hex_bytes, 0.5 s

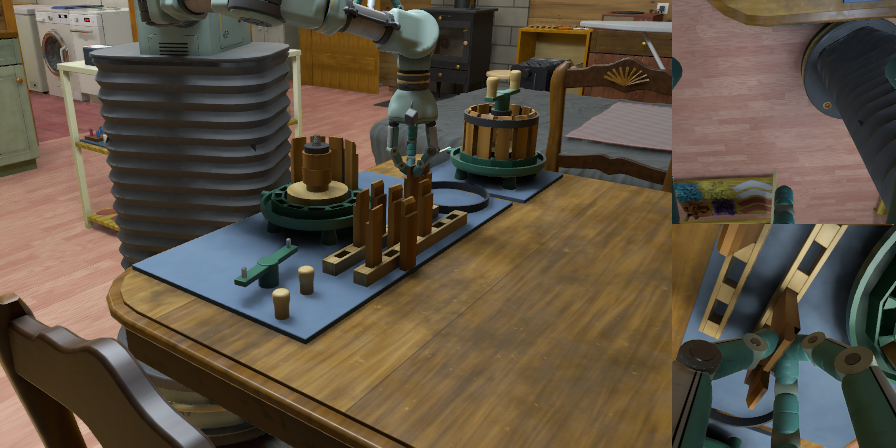R 140 350 1157, 1 100 -1, -79 2 62, 2, tips 0 -12 146, 5 5 146, -5 5 144. L 97 142 1691, 0 100 0, -20 0 -98, 142, tips 0 82 147, 71 -41 147, -71 -41 147. Base. Camera 1186, 0 37 93, 100 1 0

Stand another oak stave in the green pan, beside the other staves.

A299A44468078037B6BBF800800800800800800800800800800800800800800800000800800800800800800800800800800800800
